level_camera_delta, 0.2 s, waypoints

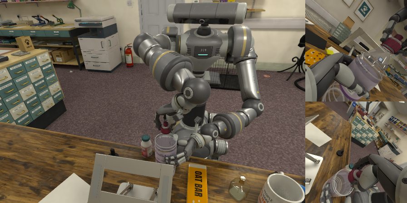R 27 406 471, -1 100 0, -76 0 65, 26, tips 5 20 103, 21 56 104, 6 61 105, -8 36 47, -18 35 43. L 37 518 470, -99 13 6, 6 0 100, 74, tips 12 9 104, 18 -78 106, 3 -78 106, -10 -78 102, -23 -75 91. Camera 650, -2 53 85, 100 4 0

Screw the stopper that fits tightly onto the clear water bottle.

R502505499501508499485t520539481i497482493m498477490r500500500l501499501 L498500499500499500484t499489502i500501501m500506499r499503501l500499501
